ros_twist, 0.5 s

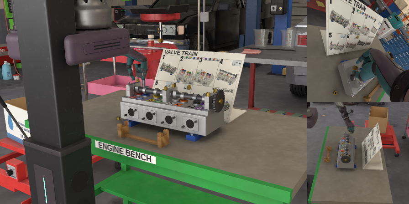R 467 145 178, 0 0 -100, 67 -74 0, 13, tips 15 27 124, 15 67 125, 6 43 72, -10 40 64, -21 39 59. Base. Camera -734 -826 499, 77 57 -27, 59 -81 -3

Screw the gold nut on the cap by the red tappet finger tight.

twist: {linear: {x: 0.000, y: 0.001, z: 0.000}, angular: {x: 0.00, y: 0.01, z: 2.10}}
gripper: {position: 0.013}
thumb: {thumb_x: 0.000, thumb_y: 0.000, thumb_z: 0.000}
index: {index_x: 0.000, index_y: 0.000, index_z: 0.000}
middle: {middle_x: 0.000, middle_y: 0.000, middle_z: 0.002}
ring: {ring_x: 0.000, ring_y: 0.000, ring_z: 0.000}
little: {little_x: -0.001, little_y: 0.000, little_z: 0.002}
cmd_vel: {linear: {x: 0.000, y: 0.000}, angular: {z: 0.000}}
